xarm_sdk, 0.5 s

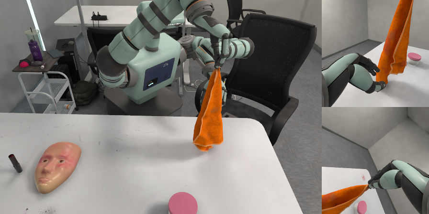R 585 -216 334, 23 -10 -97, 96 -13 24, 0, tips 12 36 105, 18 40 105, 4 41 107. L 520 -137 129, 9 -72 -69, -99 -12 0, 26, tips 12 -20 104, 17 -58 105, 3 -58 105. Camera 881 -682 603, -59 54 -61, 68 73 0
right.set_servo_cartesian([585.2, -215.7, 334.3, 166.0, 4.0, 81.0])
right.set_gripper_position(0)
right.move_thumb(12.0, 36.0, 105.5)
right.move_index(17.9, 40.4, 105.0)
right.move_middle(4.4, 41.0, 106.7)
left.set_servo_cartesian([519.8, -136.8, 129.5, -179.9, -46.2, -83.0])
left.set_gripper_position(270)
left.move_thumb(12.5, -20.1, 103.9)
left.move_index(17.4, -58.1, 105.0)
left.move_middle(3.3, -58.4, 104.9)

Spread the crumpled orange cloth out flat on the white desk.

right.set_servo_cartesian([584.5, -215.6, 334.6, 166.0, 4.0, 81.0])
right.move_thumb(15.0, 59.5, 95.9)
right.move_index(15.7, 26.7, 98.5)
right.move_middle(4.1, 31.6, 101.3)
left.set_servo_cartesian([525.4, -150.0, 128.9, -179.7, -47.6, -82.4])
left.set_gripper_position(267)
left.move_thumb(12.6, -19.6, 104.0)
left.move_index(17.5, -57.7, 105.1)
left.move_middle(3.3, -58.7, 104.9)
